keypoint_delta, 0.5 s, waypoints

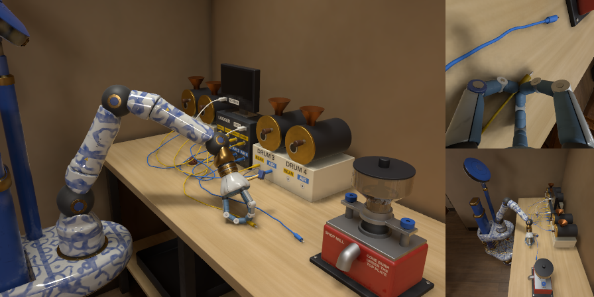R 70 592 1004, 35 79 -51, -49 -31 -82, 4, tips 0 -11 132, 7 4 130, -9 6 133. Base. Camera 599, 0 34 94, 100 1 0

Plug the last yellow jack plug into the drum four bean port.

R500503500498498495503501503t500506496i493496496m508493492
